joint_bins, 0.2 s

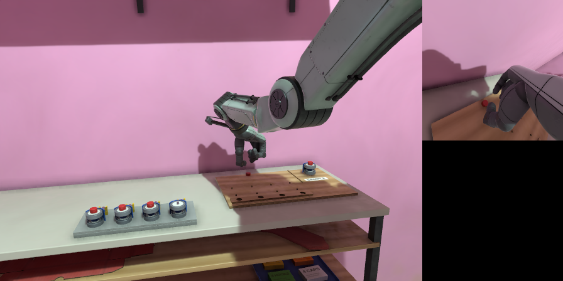R joints 74 40 50 -36 -76 71, 166 -705 50, -2 -1 -100, -78 -63 2, 14, tips 22 33 128, 23 80 131, 7 52 89, -13 49 79. Torso joints 646. Base. Camera 385 254 378, -9 -97 -23, -99 10 -4

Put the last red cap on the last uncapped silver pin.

128 130 121 127 133 131 32 128 128 128 128 128 128 128 128 128 128 128 128 128 128 128 128
